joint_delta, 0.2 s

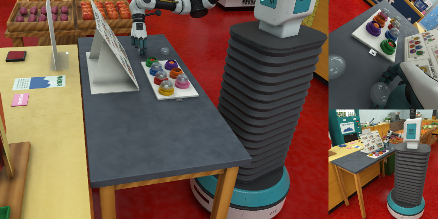R joints 17 48 86 82 -88 -68, 438 -419 835, 1 0 -100, 39 92 0, 46, tips 15 15 124, 23 76 126, 7 77 126, -10 40 66, -21 39 60. Torso joints 341. Base. Camera 1139 908 1463, -45 -70 -55, -86 51 5

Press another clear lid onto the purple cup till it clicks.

R501502503501498504492t500510499i500497500m500496499r500500499l500500499
